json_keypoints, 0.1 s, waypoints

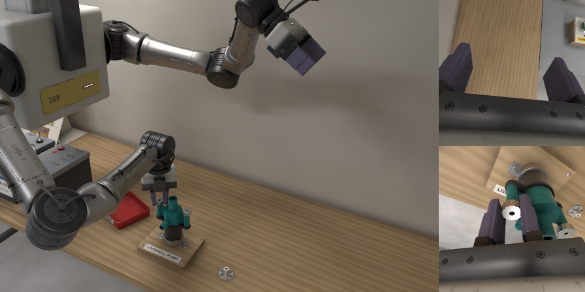R 359 12 157, 0 0 -100, 78 63 0, 22. L 699 129 593, 82 0 -57, 0 -100 0, 94. Base. Camera 865 -691 808, -37 80 -48, 89 44 5
{"right": {"points": [359.0, 12.0, 277.5, 342.5, -1.1, 157.5, 375.2, 25.4, 157.4]}, "left": {"points": [600.6, 129.2, 661.7, 699.0, 72.0, 593.2, 699.1, 186.0, 593.0]}, "base": [0.0, 0.0, 0.000]}

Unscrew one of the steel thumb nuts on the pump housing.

{"right": {"points": [358.9, 11.7, 276.9, 351.7, 4.7, 156.9, 365.7, 19.1, 156.9]}, "left": {"points": [600.6, 129.3, 661.8, 699.0, 72.1, 593.2, 699.1, 186.1, 593.1]}, "base": [-0.5, 0.0, 0.000]}
